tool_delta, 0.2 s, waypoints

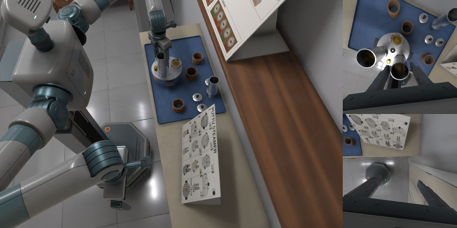R -163 735 141, 0 100 0, 1 0 -100, 128. L -87 967 851, 0 100 -1, 66 -1 -75, 73. Base. Camera 1209, -3 88 47, 100 4 0

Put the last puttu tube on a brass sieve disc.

R500500500 L500500500500500500500 B500500500
